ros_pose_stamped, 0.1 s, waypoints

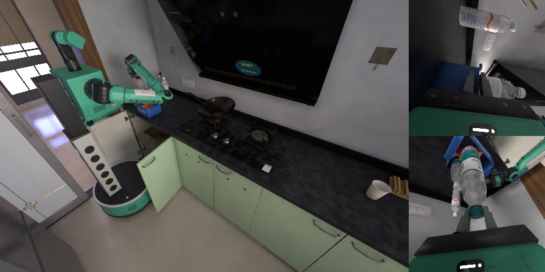R 480 16 1184, 37 47 -80, -79 62 0, 30. L 567 164 898, 79 -61 0, 0 0 100, 14. Base. Camera -283 -1352 1687, 59 51 -63, 63 -78 -3
right_pose: {position: {x: 0.4803, y: 0.0164, z: 1.1836}, orientation: {x: -0.414, y: 0.853, z: 0.138, w: 0.287}}
right_gripper: {position: 0.0303}
left_pose: {position: {x: 0.5672, y: 0.1637, z: 0.8980}, orientation: {x: 0.634, y: 0.311, z: 0.311, w: 0.636}}
left_gripper: {position: 0.0138}
base: {forward: 0.0000, left: 0.0000, turn_left: 0.000}

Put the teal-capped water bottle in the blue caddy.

right_pose: {position: {x: 0.4834, y: 0.0123, z: 1.1585}, orientation: {x: -0.414, y: 0.853, z: 0.138, w: 0.287}}
right_gripper: {position: 0.0000}
left_pose: {position: {x: 0.5673, y: 0.1637, z: 0.8946}, orientation: {x: 0.634, y: 0.313, z: 0.313, w: 0.634}}
left_gripper: {position: 0.0000}
base: {forward: 0.0003, left: 0.0005, turn_left: 0.000}
